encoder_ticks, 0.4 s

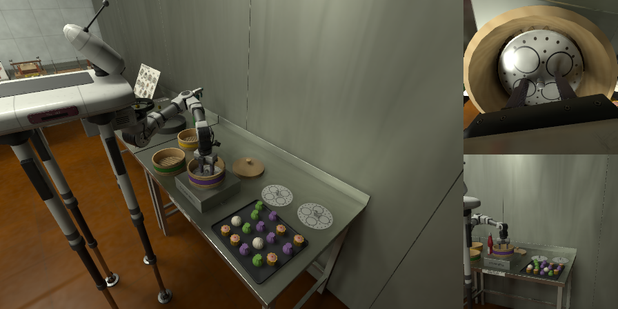R joints -26 101 88 135 81 84 44, 489 -229 119, 0 0 -100, 45 -89 0, 53. Torso joints 683. Base. Camera 62 -1104 872, 46 69 -56, 83 -56 -1
1758,3193,3054,3586,2975,3000,2545,53,683,0,0,2048

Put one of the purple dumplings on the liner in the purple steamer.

1756,3202,3035,3583,2955,3008,2547,53,683,0,0,2048
